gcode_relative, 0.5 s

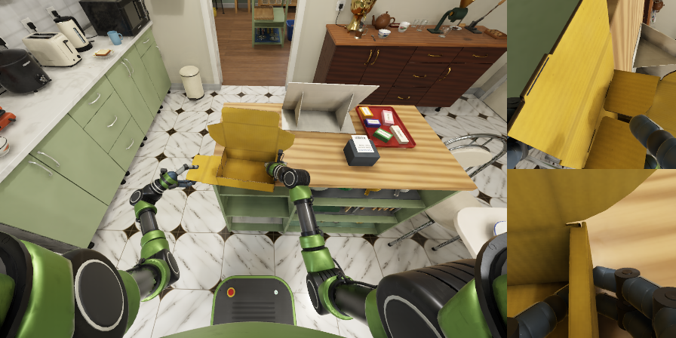R 643 -108 35, 75 -11 -65, -15 -99 0, 3, tips 0 -12 144, 12 7 146, -12 8 146. L 592 274 28, 57 -75 -34, 21 -27 94, 58, tips 0 38 145, 12 -37 146, -12 -37 147. Base. Head 0 54. Camera 105 0 746, 58 0 -81, 0 -100 0

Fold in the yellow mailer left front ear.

T1 G91 G1 X0.0 Y0.0 Z0.0 A0.0 B0.0 C0.0 S0.0
T2 G91 G1 X1.4 Y-0.7 Z18.7 A0.0 B0.0 C-1.5 S58.3
